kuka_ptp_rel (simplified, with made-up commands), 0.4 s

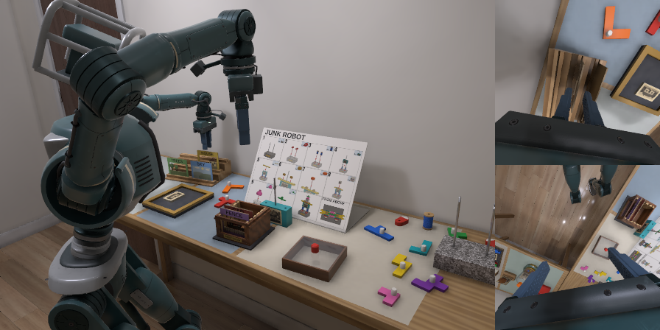R joints 153 35 -119 95 -41 99 -130, 377 -177 451, 0 0 -100, 0 100 0, 110. L joints 80 106 -86 78 -87 86 -60, 240 690 153, 0 0 -100, -53 -85 0, 22. Torso joints 394. Base. Camera 354 -1004 682, 3 94 -35, 100 -6 -6

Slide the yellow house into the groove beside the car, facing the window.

R: PTP_REL {A1 0.02, A2 0.05, A3 -0.01, A4 0.05, A5 -0.01, A6 -0.01, A7 0.00}
L: PTP_REL {A1 -1.62, A2 -0.63, A3 -4.02, A4 -0.52, A5 1.62, A6 -5.37, A7 -0.29}
